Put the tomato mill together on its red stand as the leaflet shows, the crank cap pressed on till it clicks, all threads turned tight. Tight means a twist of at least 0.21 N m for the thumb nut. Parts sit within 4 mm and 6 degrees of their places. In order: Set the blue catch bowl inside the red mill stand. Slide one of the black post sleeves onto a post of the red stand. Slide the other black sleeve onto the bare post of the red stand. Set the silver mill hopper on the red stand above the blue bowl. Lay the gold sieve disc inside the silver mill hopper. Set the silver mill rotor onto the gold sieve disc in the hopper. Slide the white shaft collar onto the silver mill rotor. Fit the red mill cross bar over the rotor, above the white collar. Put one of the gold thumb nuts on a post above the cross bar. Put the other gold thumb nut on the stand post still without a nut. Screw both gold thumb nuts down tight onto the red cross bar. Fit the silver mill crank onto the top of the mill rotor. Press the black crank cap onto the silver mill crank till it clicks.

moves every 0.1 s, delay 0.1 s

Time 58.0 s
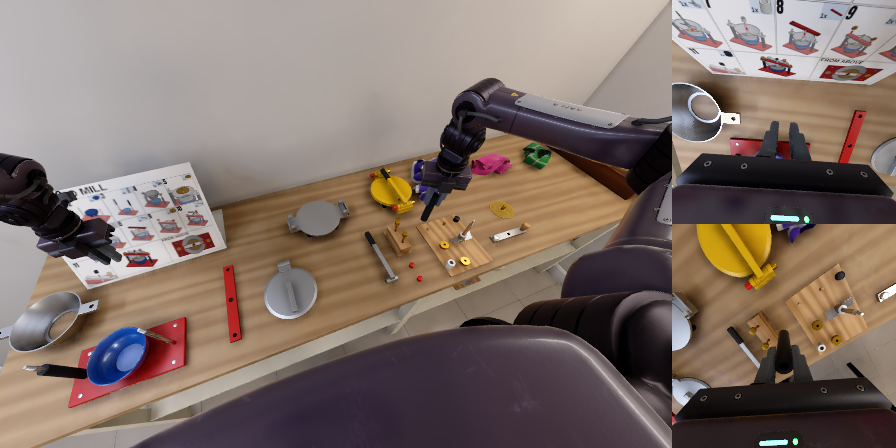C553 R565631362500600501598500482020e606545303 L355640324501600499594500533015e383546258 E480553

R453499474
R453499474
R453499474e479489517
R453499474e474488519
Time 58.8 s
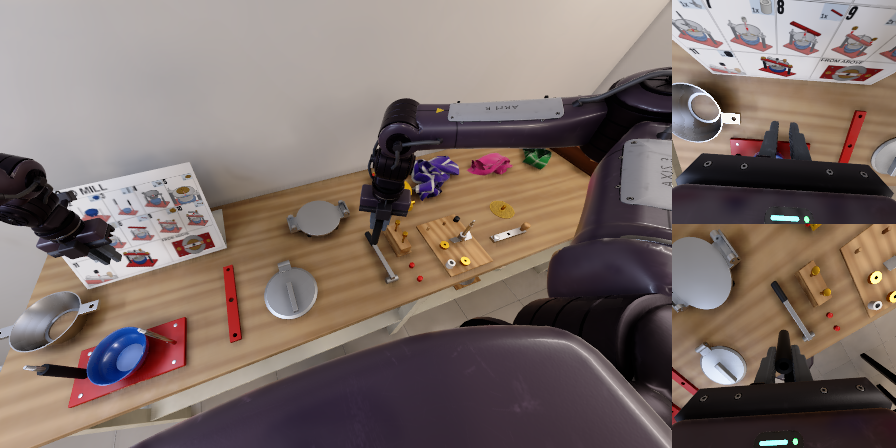C553 R523631340500600501598500482020e587537317 L355640324500600499594500533015e383546258 E480553

R453499475e457491517
R456500475
R460499477
R468499482
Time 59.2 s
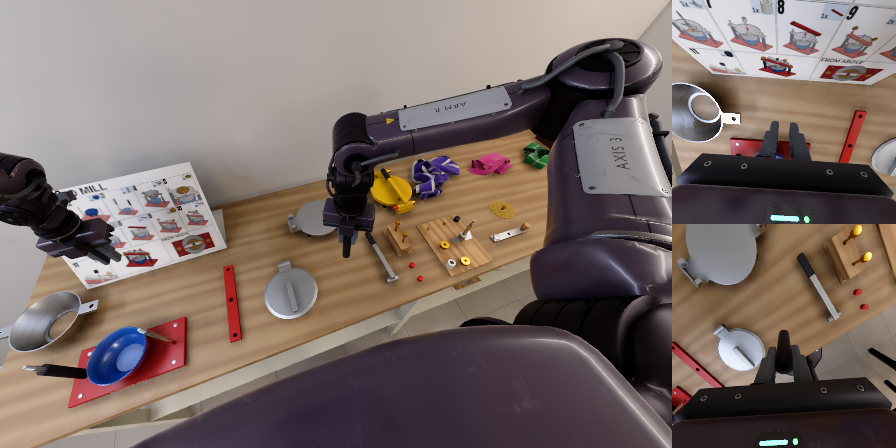C553 R503631330500600501598500482020e570535323 L355640324501600499594500533015e383545258 E480553

R478499487
R488499492
R496499497
hold
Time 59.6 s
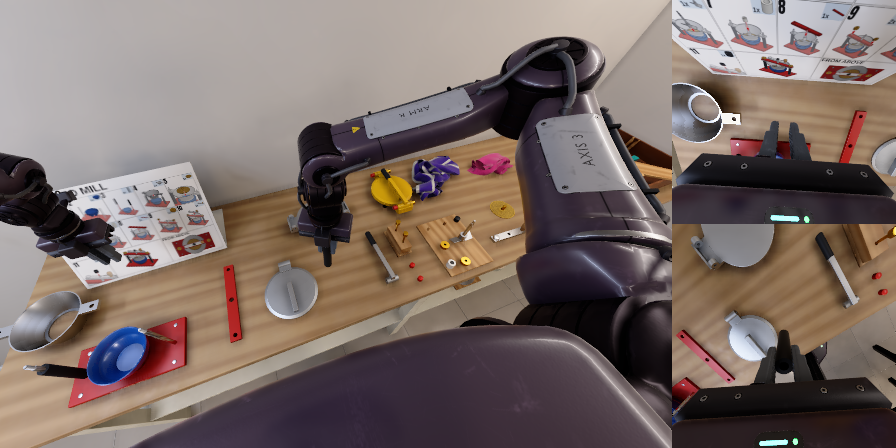C553 R494631325500600501598500482020e563535325 L356640324501600499594500533015e383545258 E480553

hold
hold
hold
R503500500
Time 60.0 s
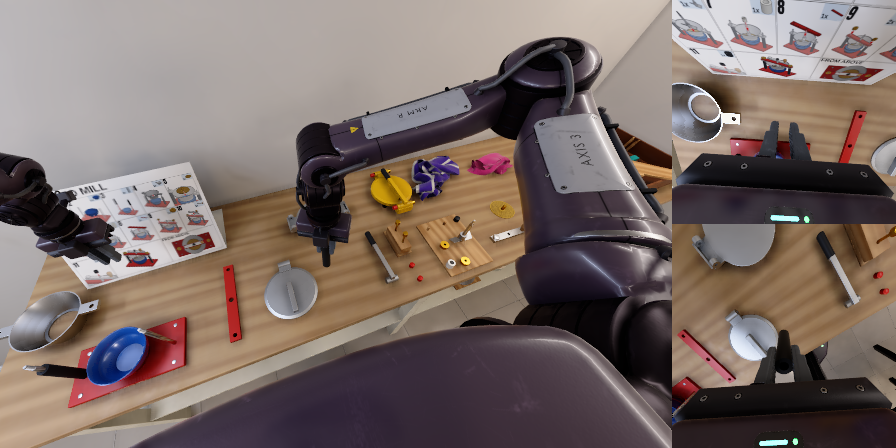C553 R494631325500600501598500482020e563536325 L355640324501600500594500533015e383545258 E480553

hold
R503500500
hold
hold
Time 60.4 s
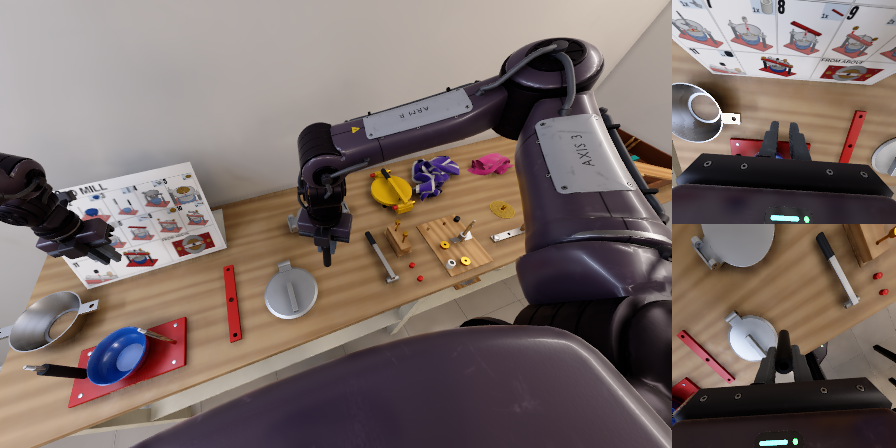C553 R494631325500600501598500482020e564536325 L355640324501600499594500533015e383545258 E480553

hold
B500502500
B500510500
B500520500
B500530500
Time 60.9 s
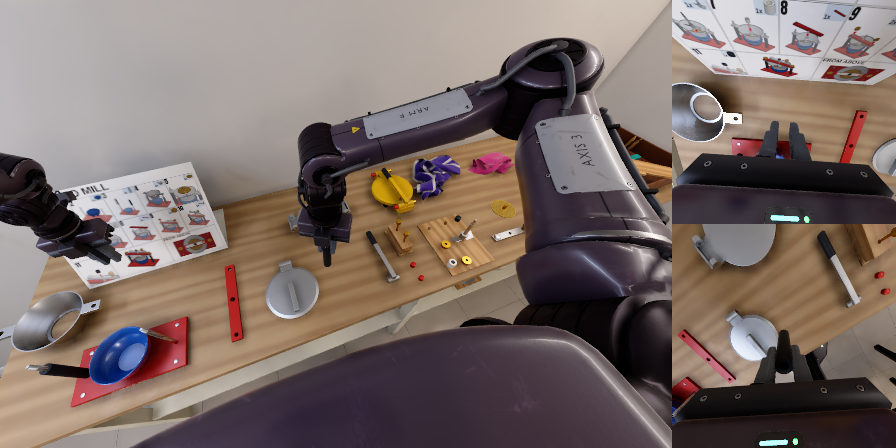C554 R493631325499600500598501482020e561536324 L355639323500600499594500533015e381545257 E480553

R495498497500500499500 B500539501
B500546501
R498499498 B501551501
B501553501
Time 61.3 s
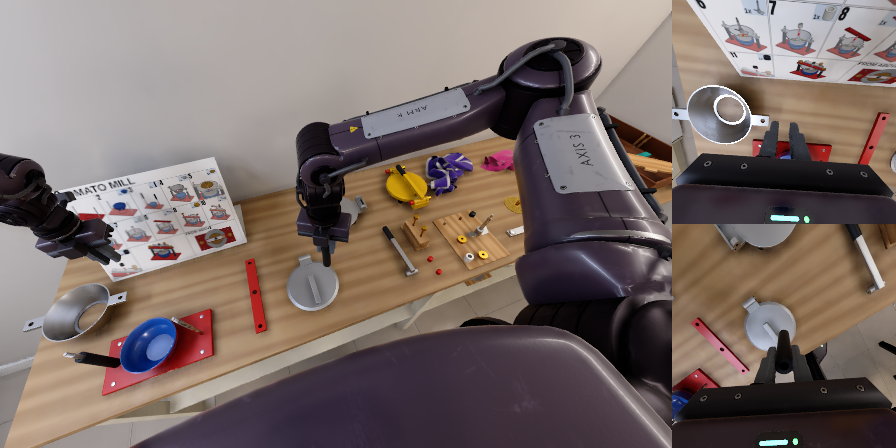C553 R494631325500600500598500482020e563536325 L355640324501600499594500533015e383546258 E480553

B500554501
B500552501
B500549501
B501543501
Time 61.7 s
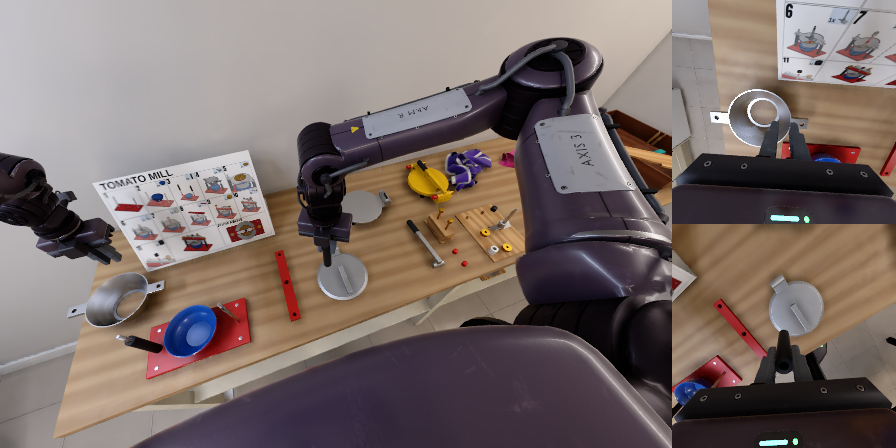C553 R494631326500600500598500482020e564536325 L356640324501600500594499533015e384545258 E480553

B501536500
B500528500
B500519500
B500508500
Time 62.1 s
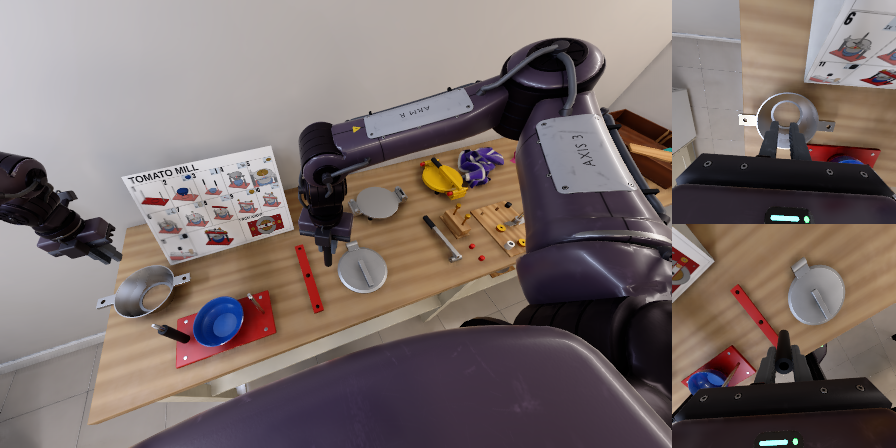C553 R495631326500600500598500482020e566536325 L357640324501600500594499533015e385545258 E480553

hold
hold
hold
hold
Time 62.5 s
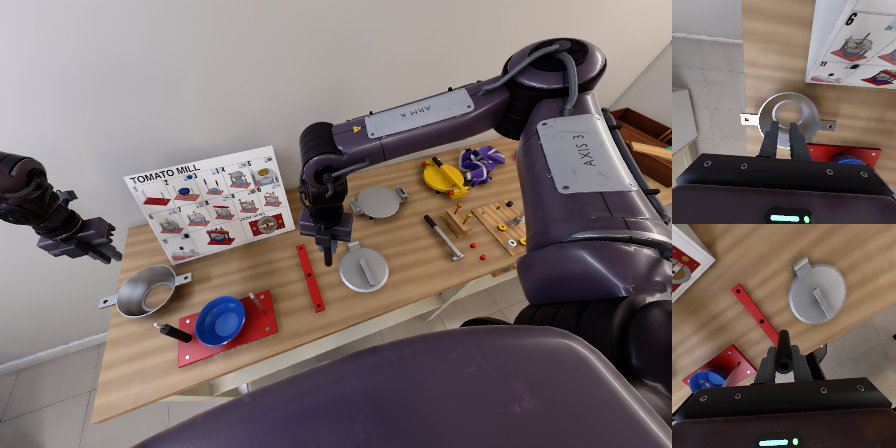C553 R494631326500600500598500482020e563536324 L355639324500600499594500533015e382545258 E480553

hold
hold
hold
hold
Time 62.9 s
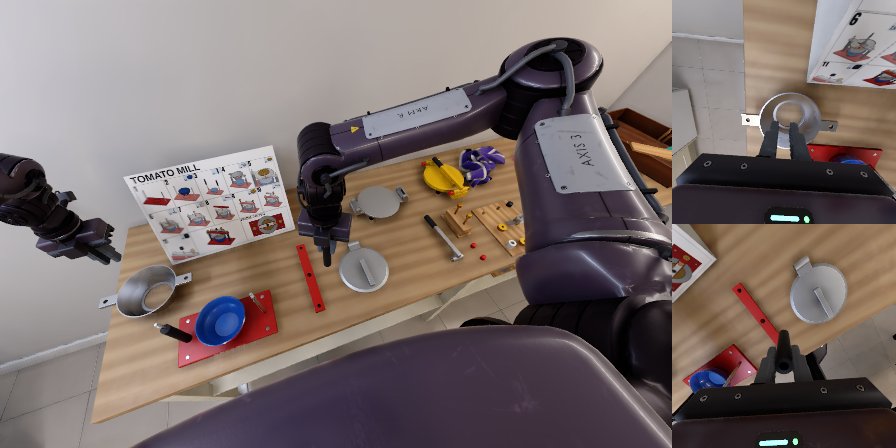C553 R494631326500600500598500482020e564536325 L356640324501600500594499533015e384545258 E480553

hold
R493496494e487493500
R481493488e476488500
R469489483e466489500
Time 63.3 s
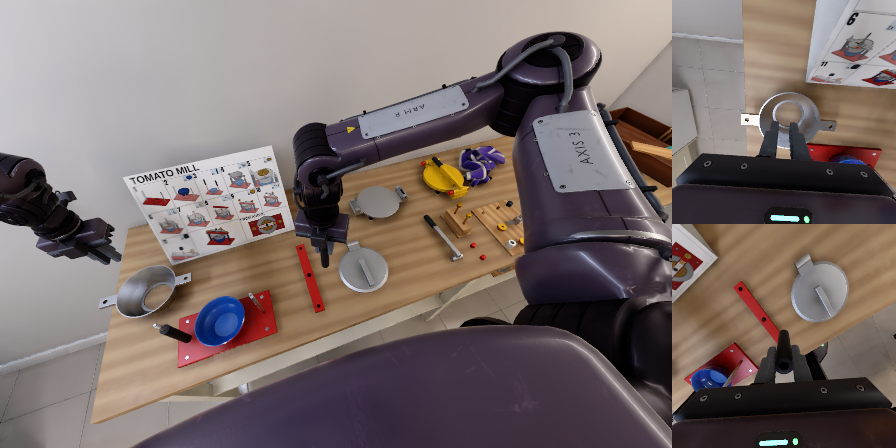C553 R490630323500600500598500482020e558533324 L355639324500600499594500533015e383545258 E480553

R462487479e461493499
R457486476e455493496
R456487475e453487491
R457487475e452487487
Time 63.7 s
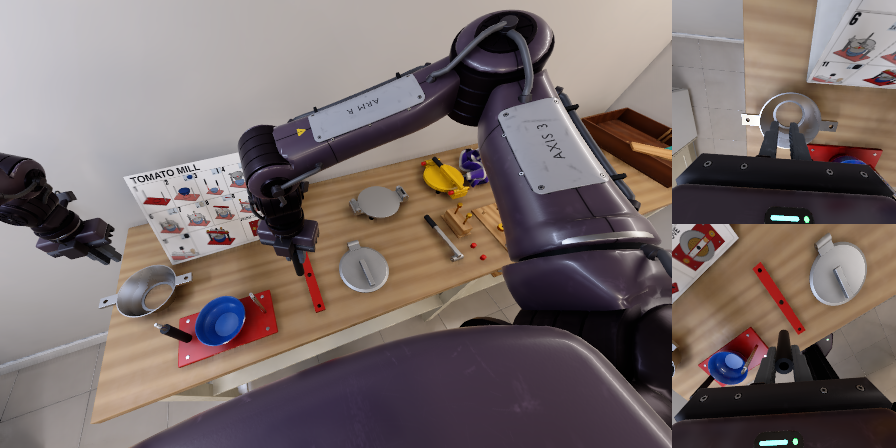C553 R472624314501600500598499482020e540528323 L356640324501600499594500533015e384545258 E480553

R457488475e456494487
R460491477e458500486
R464494479
R473497484
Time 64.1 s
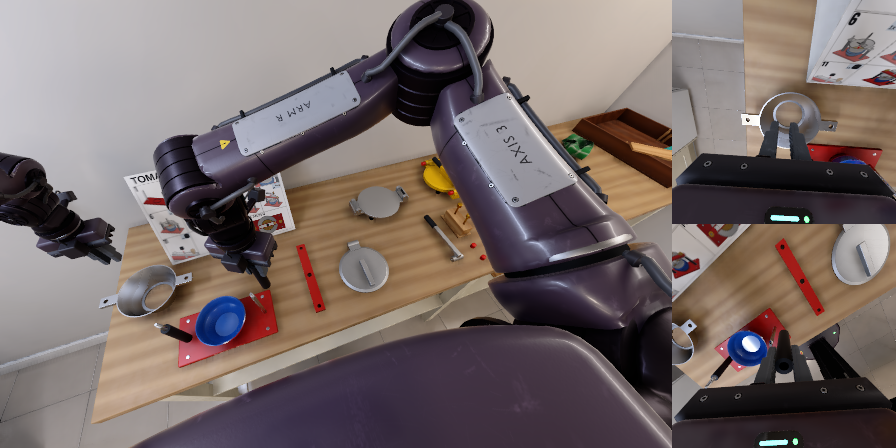C553 R453621304501600500598500482020e522526317 L356640324501600500594500533015e384545258 E480553

R484499490
R494499495
hold
hold
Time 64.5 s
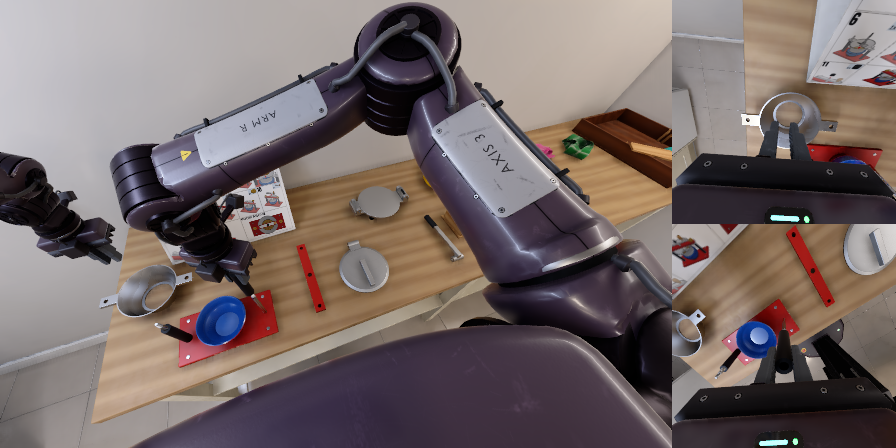C553 R448620302500600500598500482020e518527315 L356640324501600499594500533015e384545258 E480553

hold
R501500499
R500502499
R501504499
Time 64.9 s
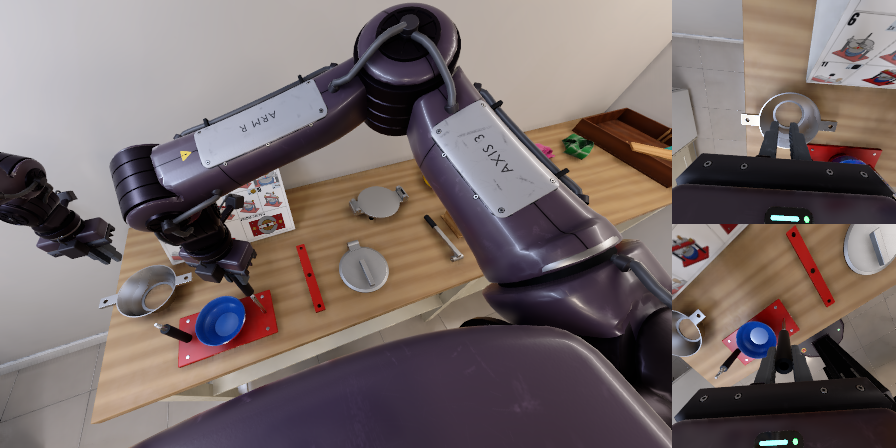C553 R448621302500600500598500482020e517527315 L356640324501600500594500533015e384545258 E480553

R502505499
R502505500
R502504500
R502504499
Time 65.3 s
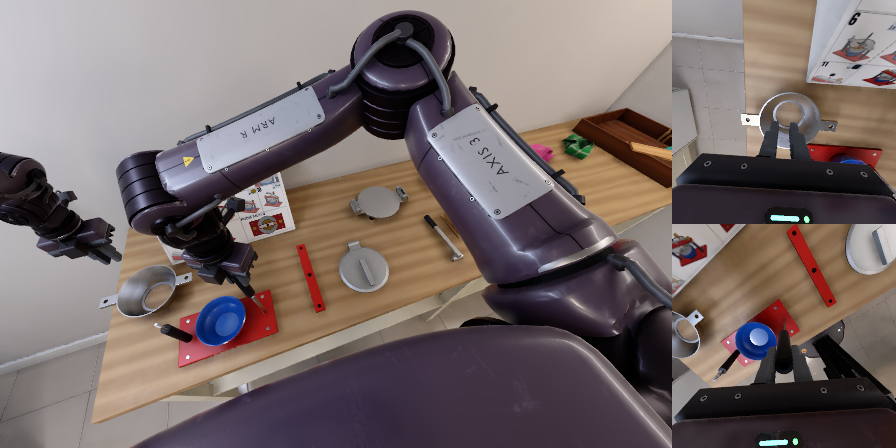C553 R448623302500600500598500482020e517529315 L356640324501600499594500533015e384545258 E480553

R501505498
R501505498
R501505499
R502505500
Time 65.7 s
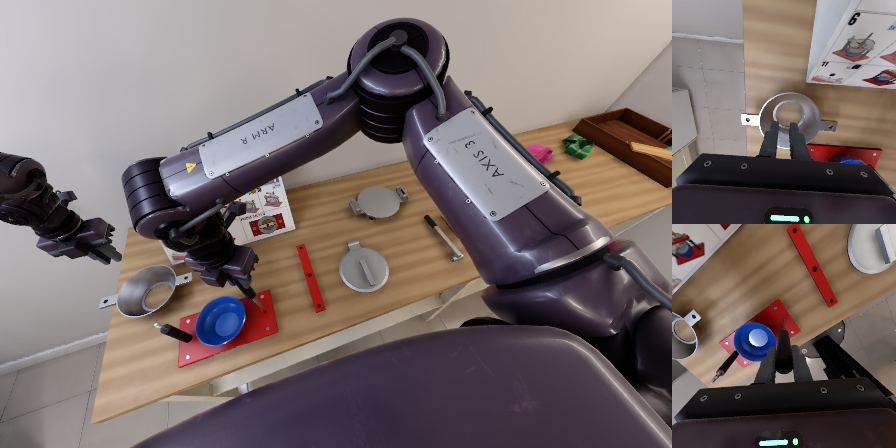C553 R448626302500600500598500482020e516530315 L356640324501600500594500533015e384545258 E480553

R502505500
R502505500
R502505499
R502504499
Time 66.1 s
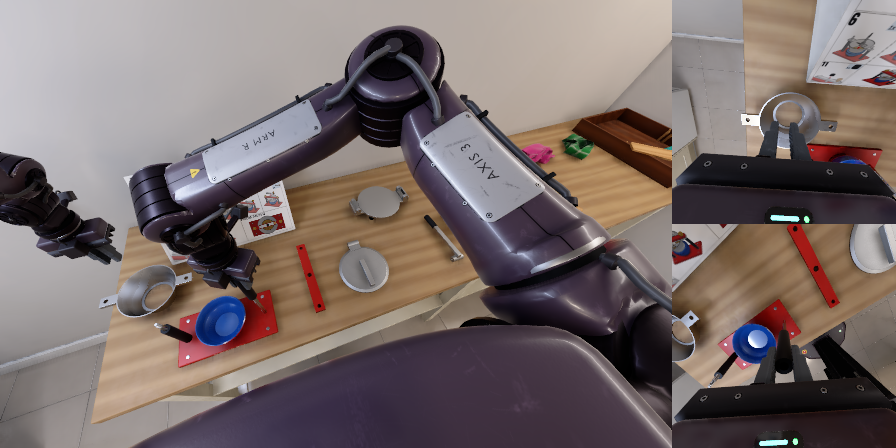C553 R448628302500600500598500482020e516532315 L356640324501600500594500533015e384545258 E480553

hold
R501500499
hold
hold
R501510499
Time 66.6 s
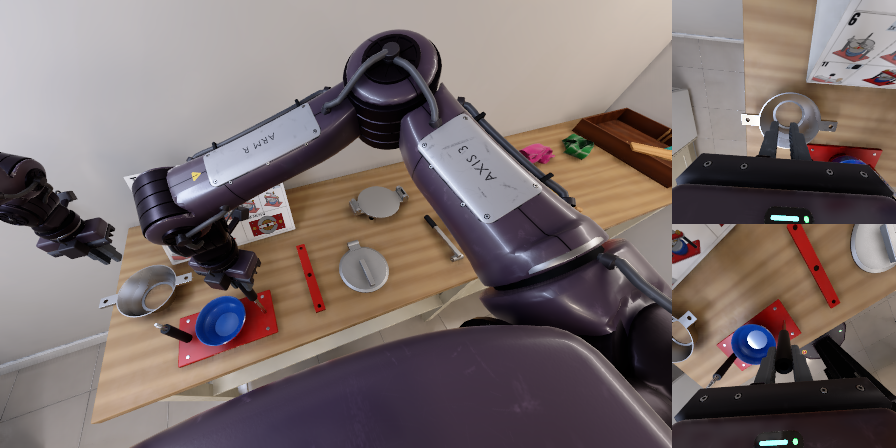C553 R448629302500600500598500482020e516532315 L356640324501600500594500533015e384545258 E480553

R501522499
R501532500
R501538500
R501540499e489522497
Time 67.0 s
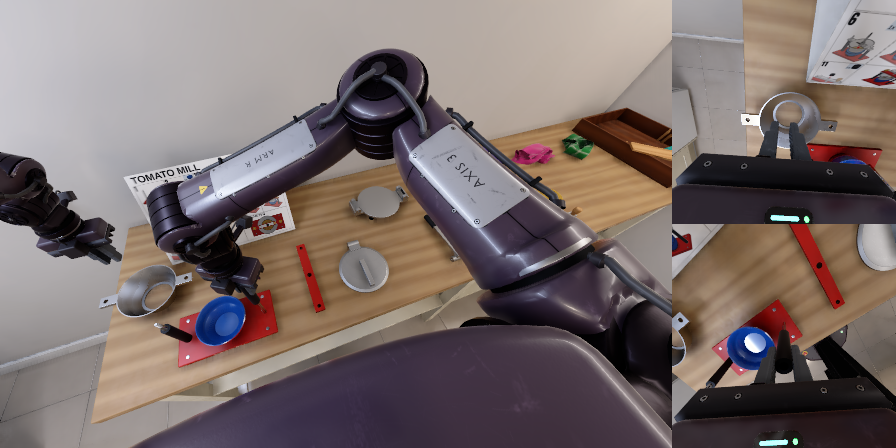C553 R448640302500600500598500482020e513540316 L356640324501600500594500533015e384545258 E480553

R502539499
R501533499
R501526499
R501516499
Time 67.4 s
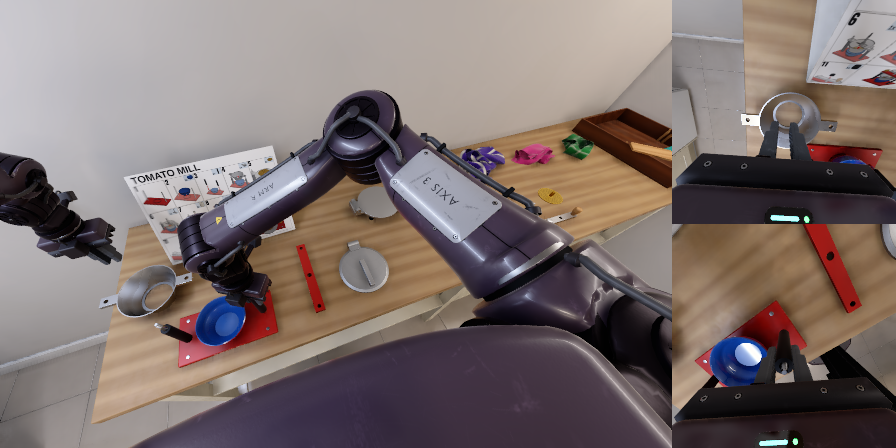C553 R448657302500600500598500482020e510549315 L356640324501600500594500533015e384545258 E480553

R501509499
hold
hold
hold
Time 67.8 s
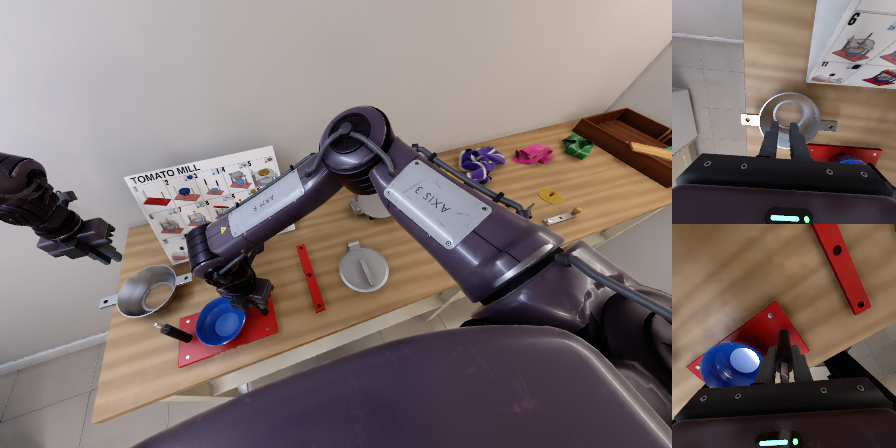C553 R448660302500600500598500482020e509550315 L356640324501600500594500533015e384546258 E480553

R501500500500500500514 L502499498500500500539
hold
hold
L501499499
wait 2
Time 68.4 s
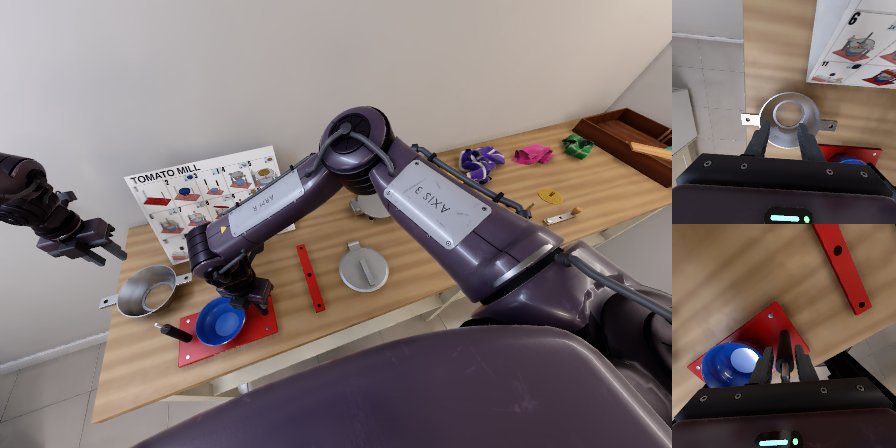C553 R448661302500600500598500482034e509550314 L356640324501600499594499533053e384546258 E480553

hold
hold
R503493499 L504503497
R502484499 L507513494
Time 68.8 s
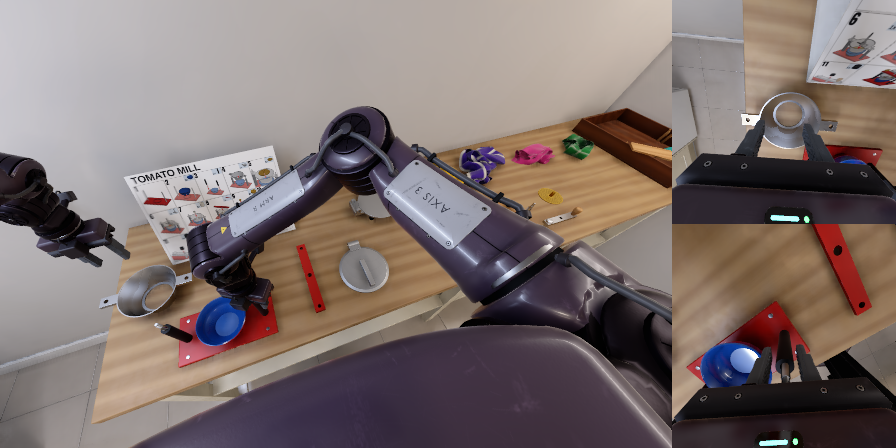C553 R448660302500600500598500482034e510550315 L356641324501600500594499533054e383546258 E480553

R501473500 L510524490
R501465499 L512534487
R502460499 L513538486
R504459500e508475501 L514536486501500501500
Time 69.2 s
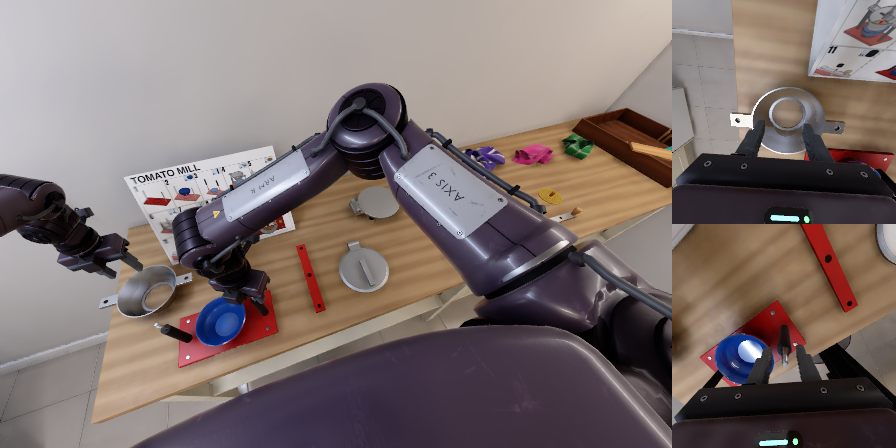C553 R448645302500600500598500482034e513542316 L360655319501600499594500533054e381552255 E480553

R514465506e515476504 L513529488
R528476515e528483511 L511520490
R539485522e537487514 L508510493
R544491526 L505503497
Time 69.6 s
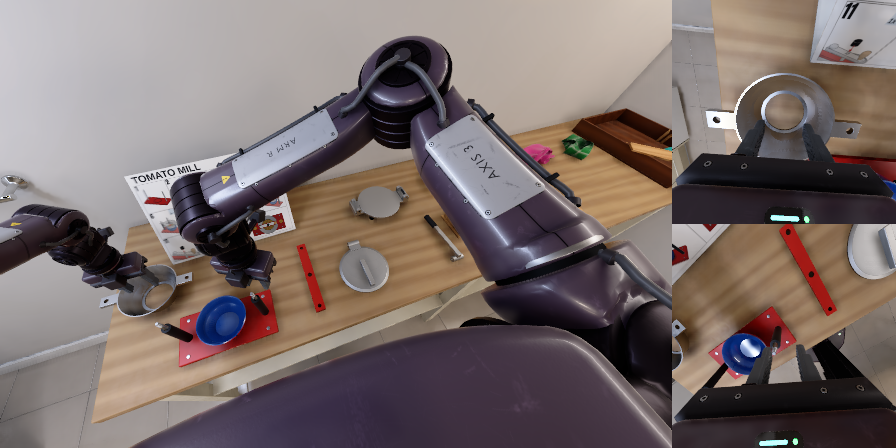C553 R459634308500600500598500482034e525532320 L365665315500600500594500533054e380556252 E480553

R545494526
R544497525
R544499524
R544499524e540495503
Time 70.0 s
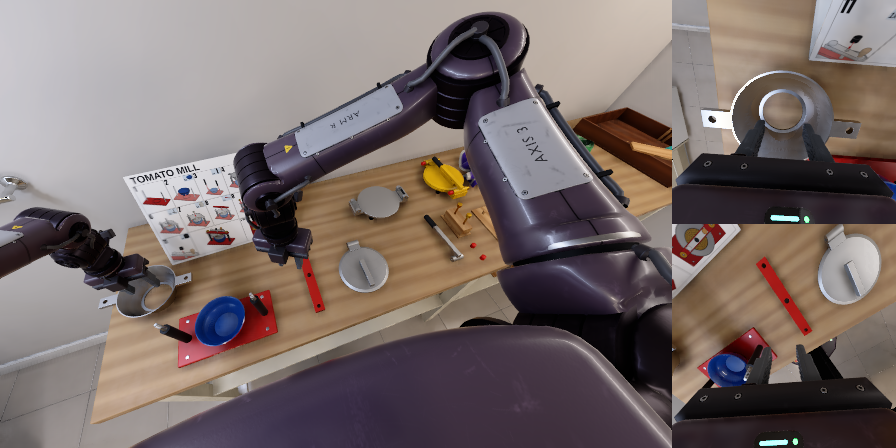C553 R477632319500600500598500482034e544530324 L364665315500600500594500533054e379556252 E480553

R545500525e539495500
R545501525e538498498
R545505525e535501497
R543508525
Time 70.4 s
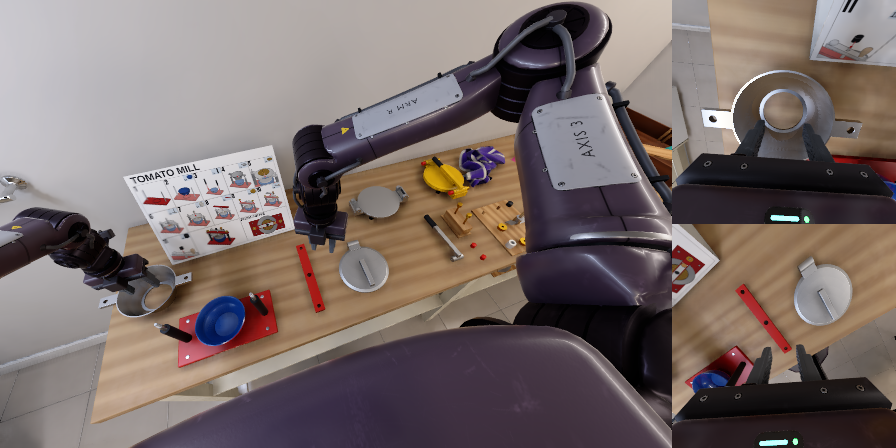C553 R497633330500600500598500482034e562528323 L364665315500600500594500533054e379556252 E480553

R540511523
R536513520
R528512515e521513498
R520509510e513516500
